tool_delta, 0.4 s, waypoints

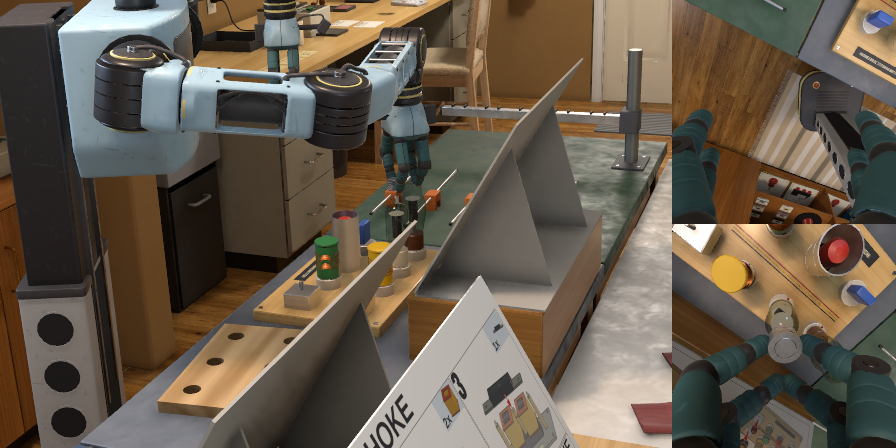R 87 568 1743, 0 100 2, -28 -2 96, 19, tips 18 -17 130, 19 18 131, -19 5 128, -19 -6 128. L -120 469 2029, 0 100 0, 2 0 -100, 112, tips 19 66 131, 19 -66 131, -19 -66 131, -19 66 131. Base. Camera 754, -2 34 94, 100 5 0

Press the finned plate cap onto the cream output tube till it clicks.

R501498516491500500486t500514495i500474488m500485492r500515492 L500500500 B500500500
